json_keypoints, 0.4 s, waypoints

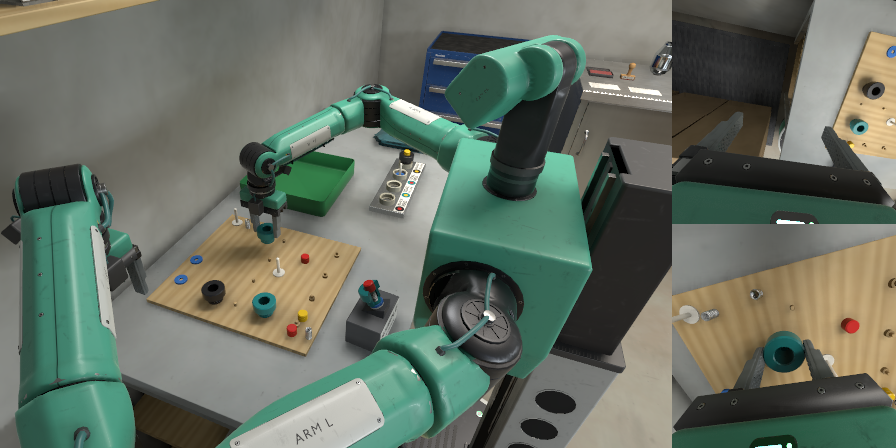R 590 -147 81, -1 -1 -100, -100 6 1, 52. L 571 341 277, 1 0 -100, 0 -100 0, 110. Camera 118 619 767, 27 -75 -60, -94 -35 2
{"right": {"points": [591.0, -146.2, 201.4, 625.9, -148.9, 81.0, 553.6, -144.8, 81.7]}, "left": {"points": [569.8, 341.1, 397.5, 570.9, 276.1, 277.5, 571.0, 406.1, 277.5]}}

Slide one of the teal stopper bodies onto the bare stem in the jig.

{"right": {"points": [554.4, -224.4, 240.6, 585.2, -226.7, 120.3, 520.9, -223.0, 121.0]}, "left": {"points": [569.5, 340.5, 397.8, 570.6, 275.7, 277.7, 570.7, 405.7, 277.9]}}
